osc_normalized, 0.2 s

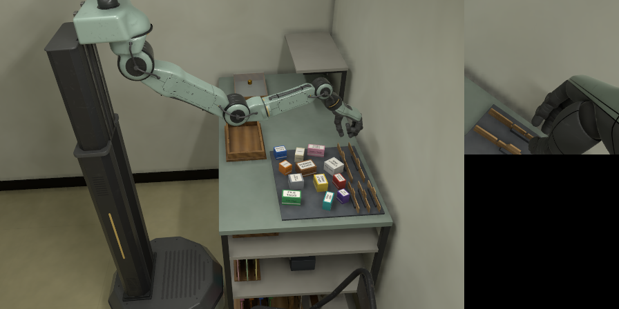R 862 101 156, 0 0 -100, 100 -2 0, 16, tips 20 39 149, 31 74 150, 8 73 149, -13 48 80. Base. Camera 359 -1313 1178, 1 79 -61, 100 -5 -5

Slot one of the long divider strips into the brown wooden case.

[0.002, 0.001, -0.076, 0.000, 0.000, 0.000, 0.72, 0.000, 0.000, 0.000, 0.000, 0.000, 0.000, 0.000, 0.000, 0.000, 0.000, 0.000, 0.000, 0.000, 0.000, 0.000]
